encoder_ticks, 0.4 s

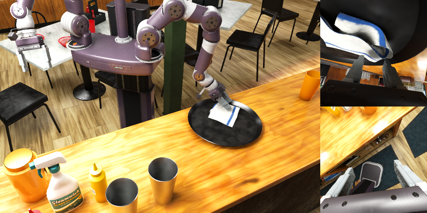R joints 22 -6 14 136 42 32 103, 339 -213 1263, 30 26 -92, 37 -92 -14, 94. L joints 110 43 52 96 -15 -57 -4, -30 585 996, -3 73 -68, -100 -4 0, 46. Torso joints 928. Camera 1067 582 1802, -74 -25 -62, -32 95 0
2294,1976,2212,3590,2527,2413,3219,94,3295,2540,2639,3135,1878,1397,2004,46,928

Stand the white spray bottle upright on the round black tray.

2295,1977,2212,3589,2527,2414,3217,94,3294,2446,2641,3220,1878,1404,2006,46,928
